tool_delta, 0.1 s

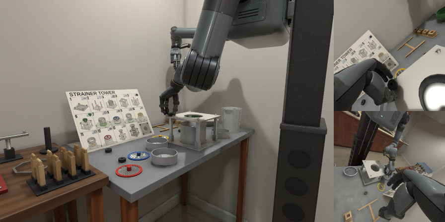R 70 -93 1299, 0 100 0, -15 0 -99, 63, tips 17 7 124, 27 86 125, 6 86 125, -13 40 67. L 16 151 951, 1 100 -3, 71 -3 -70, 35, tips 16 -21 123, 26 -72 125, 6 -73 125, -13 -40 67. Base. Camera 312, 0 15 99, 100 0 0

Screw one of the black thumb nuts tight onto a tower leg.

R499500500500500500499t500500500i500500500m500500500r500500500 L501500499501499482499t500500500i500500500m500500500r500500500 B500500500
